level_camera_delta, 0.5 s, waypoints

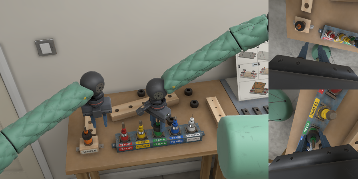R 40 951 912, 0 100 0, -70 0 71, 40. L -194 860 852, 0 100 0, 99 0 12, 33. Base. Camera 1041, -4 63 78, 100 7 0

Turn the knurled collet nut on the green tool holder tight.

R500500500500544499511 L500500500 B500500500
